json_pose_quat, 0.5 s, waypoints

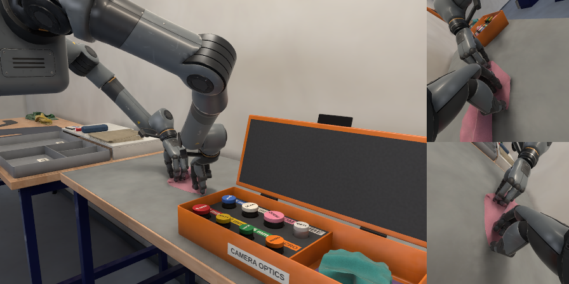R 530 -87 17, 6 0 -100, 42 91 3, 23, tips 17 28 123, 25 68 124, 6 66 123, -13 40 65. L 542 69 17, 0 -3 -100, 11 99 -3, 28, tips 16 -25 124, 26 -69 125, 6 -69 124, -13 -40 67. Camera -159 -885 397, 67 71 -21, 73 -68 0
{"right": {"position": [0.530, -0.087, 0.017], "rotation": [0.031, 0.213, 0.976, 0.009], "gripper": 0.023, "thumb": [0.017, 0.028, 0.123], "index": [0.025, 0.068, 0.124], "middle": [0.006, 0.066, 0.123], "ring": [-0.013, 0.040, 0.065]}, "left": {"position": [0.542, 0.069, 0.017], "rotation": [0.002, 0.054, 0.998, -0.013], "gripper": 0.028, "thumb": [0.016, -0.025, 0.124], "index": [0.026, -0.069, 0.125], "middle": [0.006, -0.069, 0.124], "ring": [-0.013, -0.040, 0.067]}}

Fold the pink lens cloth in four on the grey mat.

{"right": {"position": [0.533, -0.081, 0.015], "rotation": [0.031, 0.213, 0.976, 0.011], "gripper": 0.009, "thumb": [0.018, 0.038, 0.121], "index": [0.025, 0.062, 0.123], "middle": [0.006, 0.061, 0.123], "ring": [-0.013, 0.040, 0.059]}, "left": {"position": [0.542, 0.063, 0.015], "rotation": [0.002, 0.054, 0.998, -0.014], "gripper": 0.012, "thumb": [0.017, -0.033, 0.123], "index": [0.025, -0.060, 0.125], "middle": [0.006, -0.060, 0.124]}}
